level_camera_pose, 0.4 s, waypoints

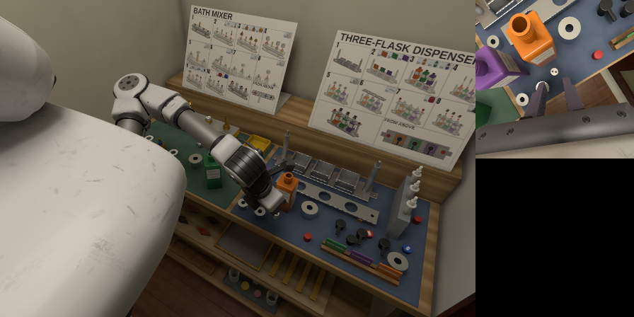R 82 589 431, 32 92 25, 63 -1 -78, 29. Camera 676, -1 69 72, 100 1 0
R521647358532592525563499422029

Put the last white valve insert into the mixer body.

R526663362530592527569499427029
